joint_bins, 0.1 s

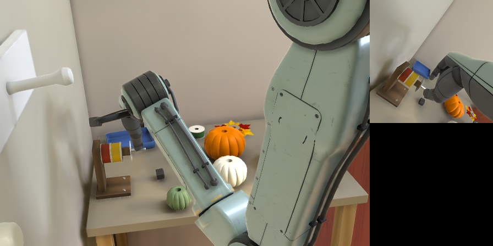R joints -6 5 123 -24 -76 21, 629 -20 149, 29 -14 -95, 88 -34 33, 18, tips 20 29 148, 20 81 150, 7 52 89, -13 48 79. Torso joints 531. Camera -188 354 613, 76 -48 -44, -55 -83 -5

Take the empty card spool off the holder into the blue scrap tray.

125 128 128 126 129 137 41 128 128 128 128 128 128 128 128 128 128 128 128 128
